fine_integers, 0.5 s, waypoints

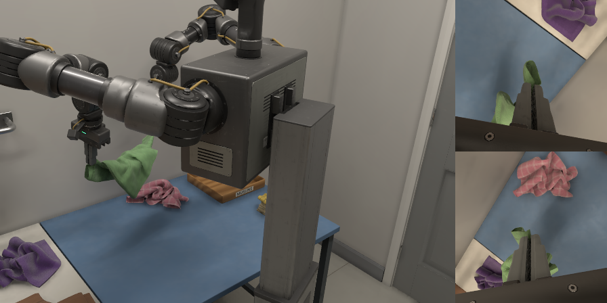R 505 -194 1162, 22 1 -97, -84 -50 -20, 3. L 495 126 1161, 17 -7 -98, 99 0 17, 3. Base. Camera -439 985 1755, 44 -80 -41, -87 -49 4
50488,-19435,116162,-26009,15072,-2878,282,49507,12557,116119,21123,20932,1063,296,0,0,0

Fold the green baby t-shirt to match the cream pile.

49871,-17206,119030,-25140,15380,-3253,252,49446,11602,111104,20922,20251,-936,144,6,0,4
